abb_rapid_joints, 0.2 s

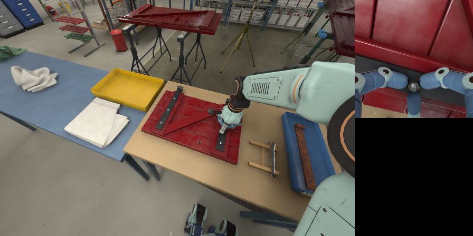R joints -23 22 99 -5 51 33, 437 191 45, -1 -1 -100, 99 -11 -1, 18, tips 0 -18 133, 15 9 133, -15 9 132. Torso joints 224. Base. Camera 40 244 582, 52 27 -81, 46 -89 0
MoveAbsJ [-23.2,21.6,99.4,-5.1,50.7,32.5], vmax, fine, tool0;
g_MoveTo 18.5;
Set_thumb [0.0,-17.6,132.8];
Set_index [14.7,8.6,132.7];
Set_middle [-14.7,8.7,132.1];
Set_torso [224.2];
Set_base [0.0,0.0,0.0];

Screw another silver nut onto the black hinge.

MoveAbsJ [-23.2,21.6,99.4,-4.9,50.8,2.9], vmax, fine, tool0;
g_MoveTo 18.7;
Set_thumb [0.0,-17.3,132.4];
Set_index [15.8,8.6,132.7];
Set_middle [-14.1,8.5,132.0];
Set_base [-0.1,0.0,0.0];
